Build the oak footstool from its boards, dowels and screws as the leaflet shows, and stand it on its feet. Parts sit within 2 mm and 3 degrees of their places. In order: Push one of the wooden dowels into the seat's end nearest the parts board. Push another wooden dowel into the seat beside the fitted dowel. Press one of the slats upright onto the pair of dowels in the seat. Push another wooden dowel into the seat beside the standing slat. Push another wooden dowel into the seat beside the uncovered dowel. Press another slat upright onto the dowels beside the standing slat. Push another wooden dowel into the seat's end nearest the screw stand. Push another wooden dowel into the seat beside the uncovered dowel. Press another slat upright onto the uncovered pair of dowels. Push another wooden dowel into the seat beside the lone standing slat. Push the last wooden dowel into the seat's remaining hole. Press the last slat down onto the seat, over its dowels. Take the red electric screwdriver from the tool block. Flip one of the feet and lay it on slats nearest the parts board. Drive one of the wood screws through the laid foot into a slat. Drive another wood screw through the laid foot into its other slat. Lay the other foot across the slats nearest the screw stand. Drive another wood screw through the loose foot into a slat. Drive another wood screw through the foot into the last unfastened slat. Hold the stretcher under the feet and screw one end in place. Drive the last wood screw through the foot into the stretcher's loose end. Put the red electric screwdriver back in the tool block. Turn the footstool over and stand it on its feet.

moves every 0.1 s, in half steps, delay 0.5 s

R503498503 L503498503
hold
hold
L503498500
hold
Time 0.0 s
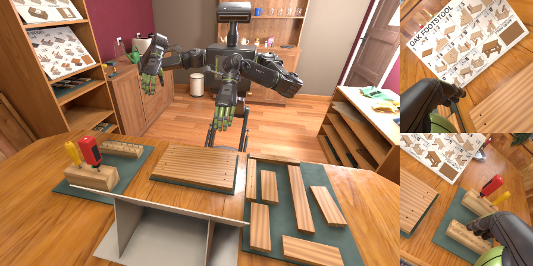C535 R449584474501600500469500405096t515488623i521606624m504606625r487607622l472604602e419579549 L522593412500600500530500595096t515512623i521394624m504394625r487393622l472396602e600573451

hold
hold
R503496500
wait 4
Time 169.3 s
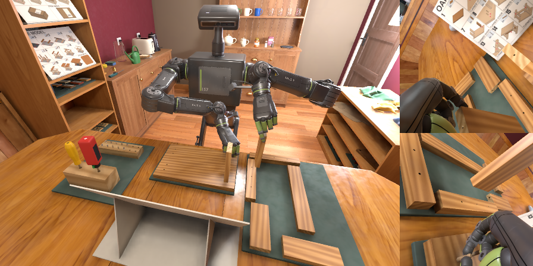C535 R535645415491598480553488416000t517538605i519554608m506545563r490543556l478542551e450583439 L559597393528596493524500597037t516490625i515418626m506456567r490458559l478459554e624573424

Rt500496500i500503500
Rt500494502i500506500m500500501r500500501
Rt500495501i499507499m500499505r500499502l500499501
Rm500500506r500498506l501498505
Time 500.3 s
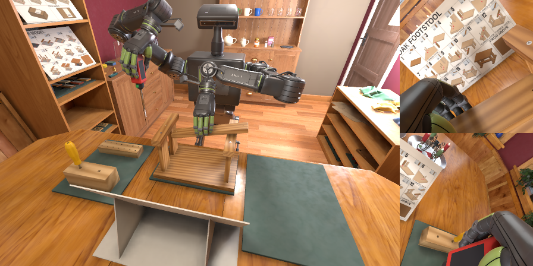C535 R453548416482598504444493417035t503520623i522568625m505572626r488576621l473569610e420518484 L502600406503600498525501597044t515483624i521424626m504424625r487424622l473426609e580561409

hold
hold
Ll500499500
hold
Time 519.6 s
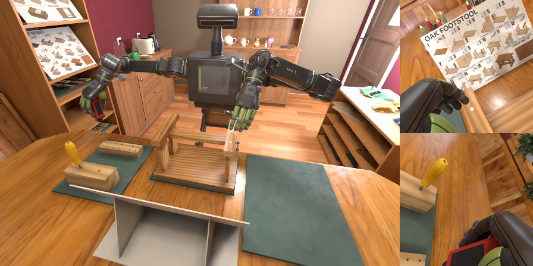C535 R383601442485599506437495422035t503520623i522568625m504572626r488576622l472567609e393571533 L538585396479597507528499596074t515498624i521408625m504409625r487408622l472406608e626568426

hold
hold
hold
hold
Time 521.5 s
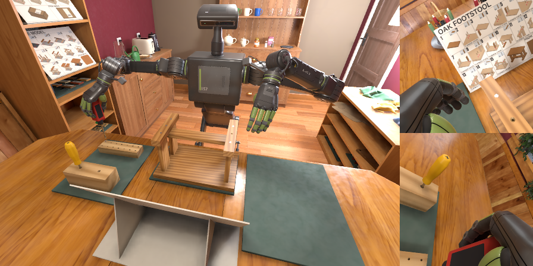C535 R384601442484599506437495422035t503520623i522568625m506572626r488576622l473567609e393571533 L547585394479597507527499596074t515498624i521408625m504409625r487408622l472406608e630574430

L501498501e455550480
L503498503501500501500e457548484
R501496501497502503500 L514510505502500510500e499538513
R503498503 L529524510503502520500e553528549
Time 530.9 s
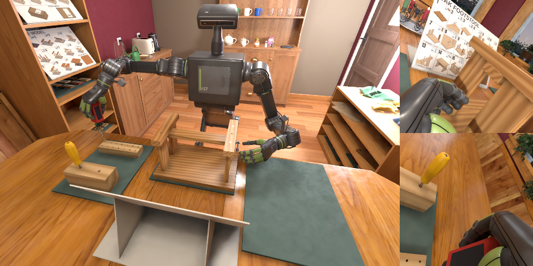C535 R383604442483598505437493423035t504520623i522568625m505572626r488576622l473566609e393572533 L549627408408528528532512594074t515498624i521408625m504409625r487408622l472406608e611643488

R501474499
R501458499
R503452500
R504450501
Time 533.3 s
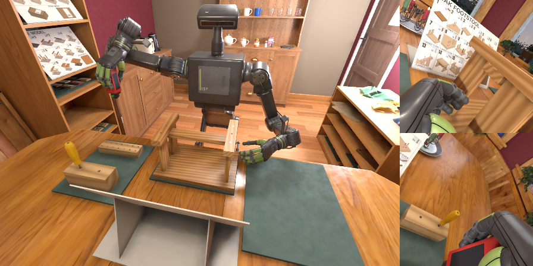C535 R420560432482598502451493413035t503520623i522568625m505572626r488576621l472566609e396543506 L549627408408528528532512594074t515498624i521408625m504409625r487408622l472406608e611643488

R598482474500482500500e546460450
R598490474500482500500e546468450
R601496474501482499500e549470450
R598498474500482500500e552474450
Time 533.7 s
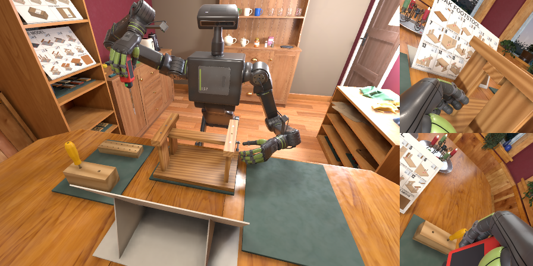C535 R439549427482598500460493409035t503520623i522568625m505572626r488576621l473567609e405531495 L549627408408528528532512594074t515498624i521408625m504409625r487408622l472406608e611643488

R598498474500480500500e555476453
R598498474500480500500
R600498476499482499500
R598498474499482499500
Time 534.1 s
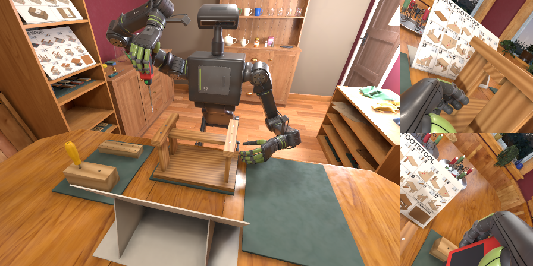C535 R461546421482598498472493404035t503520623i522568625m505572626r488576621l473567609e416523484 L549627408408528528532512594074t515498624i521408625m504409625r487408622l472406608e611643488

R597498476500482500500
R597498476500482500500e570488464
R597496476499482499500e571490468
R598496474499480499500e574496468
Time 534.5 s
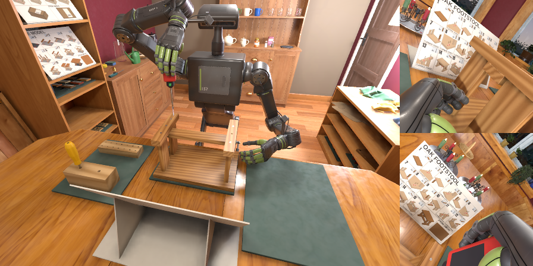C535 R483546414482598496487493401035t503520623i522568625m505572626r488576621l473567609e429518473 L549627408408528528532512594074t515498624i521408625m504409625r487408622l472406608e611643488

R597498476499480499500e575502469
R594502476499482499500e575506472
R588506476499484499500e573510475
R567520478497488500500e556514478
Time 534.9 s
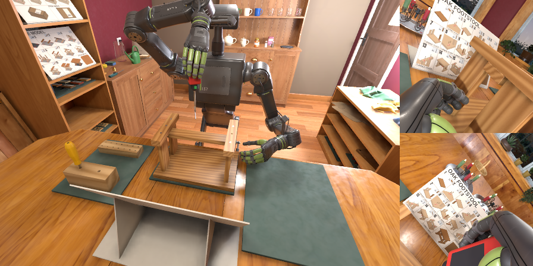C535 R505547408483598494500494400035t503520623i522568625m505572626r488576621l473567609e445516464 L549627408408528528532512594074t515498624i521408625m504409625r487408622l472406608e611643488

R538530483e532514483
R514522491
hold
hold
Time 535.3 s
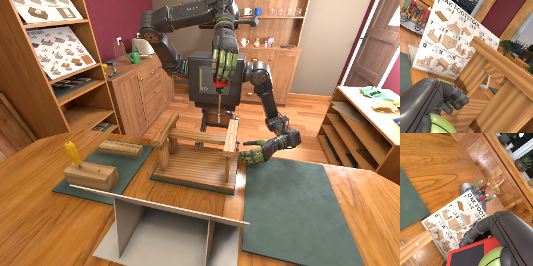C535 R527547402485598491514494401035t503520623i522568625m505572626r488576621l473567609e461517458 L549627408408528528532512594074t515498624i521408625m504409625r487408622l472406608e611643488

hold
Rt505531491m500491497r500497500l501500500
hold
R496496504
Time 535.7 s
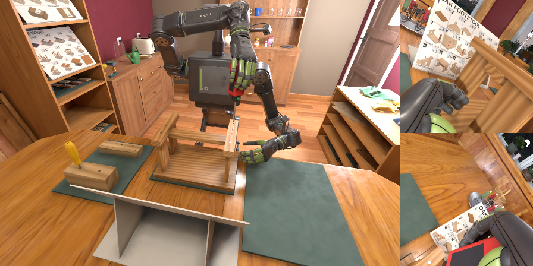C535 R535553398485598490518493402035t503520623i522568625m505572626r488576621l473567609e466519455 L549627408408528528532512594074t515498624i521408625m504409625r487408622l472406608e611643488

R495496506
hold
hold
hold
R497506503501498499500
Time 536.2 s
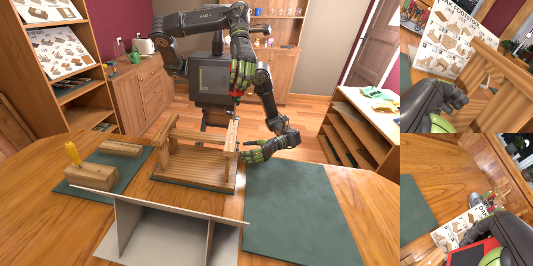C535 R535553398485598490518493402035t504520623i522568625m505572626r487577622l473567609e465519455 L549627408408528528532512594074t515498624i521408625m504409625r487408622l472406608e611643488

R496514502
R494514500
R496510502
hold
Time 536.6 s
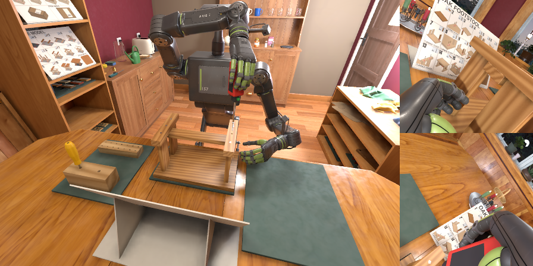C535 R534553399485598490518492402035t504520623i522568625m505572626r487577622l473567609e465519455 L549627408408528528532512594074t515498624i521408625m504409625r487408622l472406608e611643488

hold
hold
R497502503
R497510503
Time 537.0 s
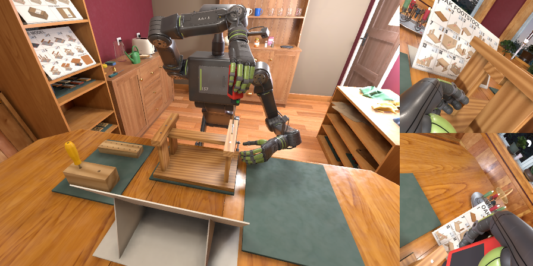C535 R534556398486598490519493402035t504520623i522568625m505572626r487577622l473567609e463521454 L549627408408528528532512594074t515498624i521408625m504409625r487408622l472406608e611643488

R499518501
R499518501
R497514503
R497508503
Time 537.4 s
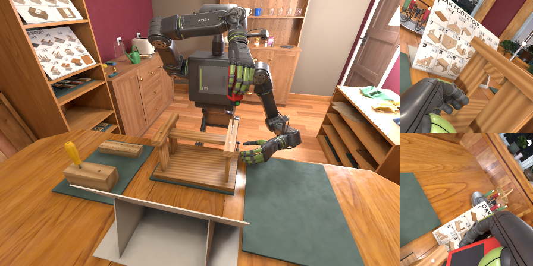C535 R534557399486598490519493402035t504520623i522568625m505572626r487577622l473567609e463521454 L549627408408528528532512594074t515498624i521408625m504409625r487408622l472406608e611643488

R499506504
R499506504l499500500
R499506504
R499510504
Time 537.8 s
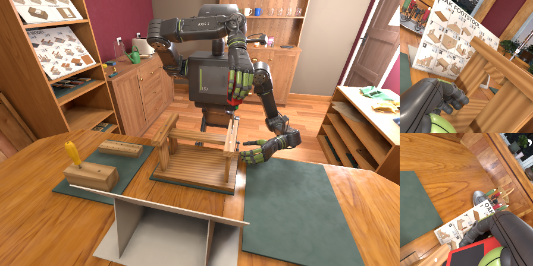C535 R534561398486598490519493402035t504520623i522568625m505572626r487577622l473567609e462522453 L549627408408528528532512594074t515498624i521408625m504409625r487408622l472406608e611643488

R497514503
R497518503
R497522503
R497524503503502500500e500504497
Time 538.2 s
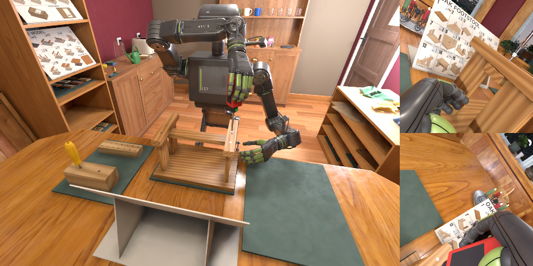C535 R534563399486598490519493402035t503520623i522568625m505572626r487577622l472567609e462523452 L549627408408528528532512594074t515498624i521408625m504409625r487408622l472406608e611643488

R496528502e500504497
R496532502e500508494
R497532503t514532492i499487496m499490497r500496499e498510493
R496532502e498510493
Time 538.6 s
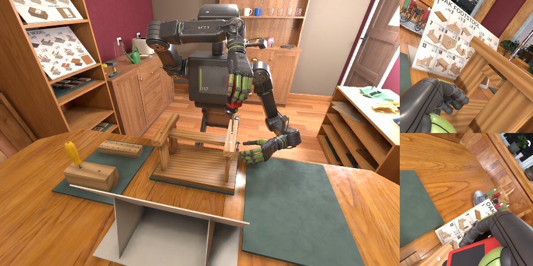C535 R534564399486598489519492402035t503520623i522568625m505572626r487577622l472567609e462524452 L549627408408528528532512594074t515498624i521408625m504409625r487408622l472406608e611643488

Re498510493
R497532500
hold
hold
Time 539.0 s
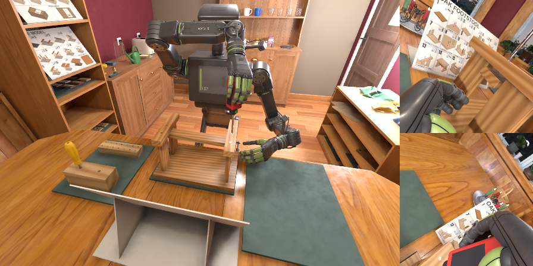C535 R534565399486598488518491402035t503520623i522568625m505572626r487577621l472567609e461523452 L549627408408528528532512594074t515498624i521408625m504409625r487408622l472406608e611643488

hold
hold
hold
hold
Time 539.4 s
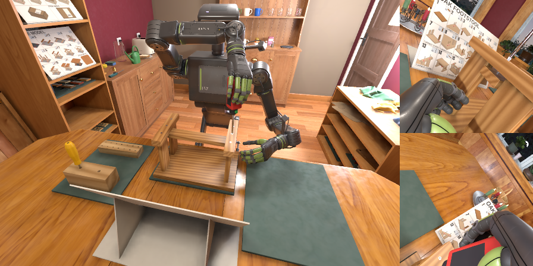C535 R534565399486598488518491402035t505520623i521568625m504572626r487576621l472567609e462523452 L549627409408528528532512594074t515498624i521408625m504409625r487408622l472406608e610642488

hold
hold
hold
hold
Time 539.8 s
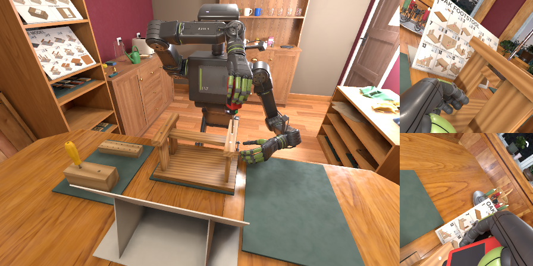C535 R534565399486598488518491402035t505520623i521568625m504572626r487576621l472567609e462523452 L549627409408528528532512594074t515498624i521408625m504409625r487408622l472406608e610642488

hold
hold
hold
hold
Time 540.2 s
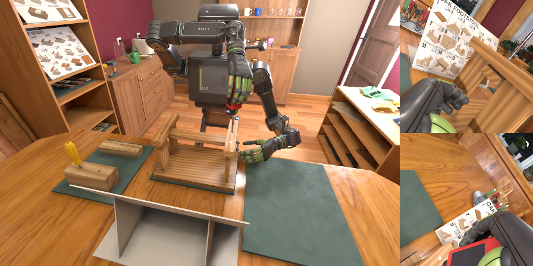C535 R534565399486598488519491402035t505520623i521568625m504572626r487576621l472567609e462523452 L549627409408528528532512594074t515498624i521408625m504409625r487408622l472406608e610642488

hold
hold
hold
hold
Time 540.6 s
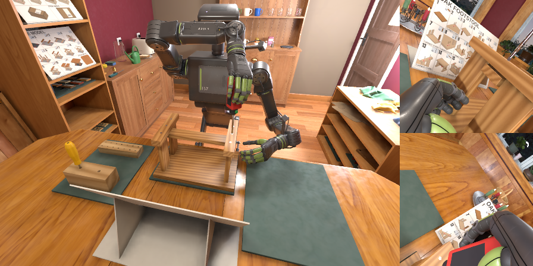C535 R534565399486598488519491402035t504520623i521568625m504572626r487577621l472567609e462523452 L549627409408528528532512594074t515498624i521408625m504409625r487408622l472406608e611642488

hold
hold
hold
hold
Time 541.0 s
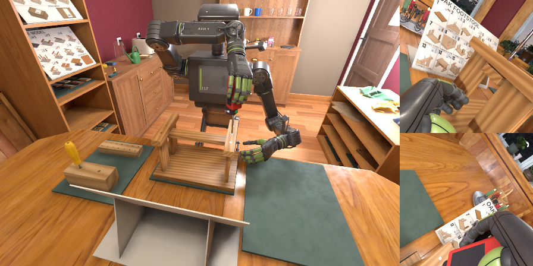C535 R534565399486598488519491402035t504520623i521568625m504572626r487577621l472567609e462523452 L549627409408528528532512594074t515498624i521408625m504409625r487408622l472406608e611642488

hold
hold
hold
hold
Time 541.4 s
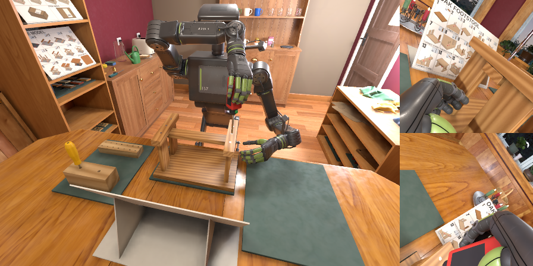C535 R534565399486598488519491402035t504520623i521568625m504573626r487577621l472567609e462523452 L549627408408528528532512594074t515498624i521408625m504409625r487408622l472406608e611642488

hold
hold
hold
hold
